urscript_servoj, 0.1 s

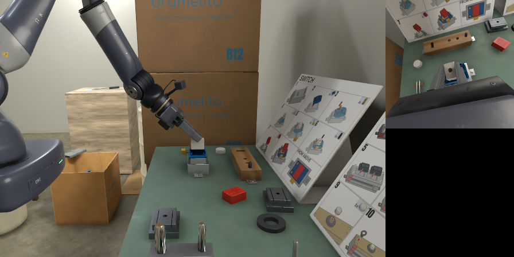R joints -31 44 106 -112 28 -44, 539 181 100, 73 -6 -68, -2 -100 6, 26. Torso joints 502. Base. Camera 495 -627 329, 4 97 -25, 100 -4 -1
servoj([-0.5475, 0.7681, 1.8581, -1.9611, 0.4822, -0.7609])
rq_move(195)
set_torso([0.502])
set_base([0.000, 0.000, 0.0000])

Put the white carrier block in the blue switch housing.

servoj([-0.5463, 0.7898, 1.8569, -1.9994, 0.4904, -0.7185])
rq_move(255)
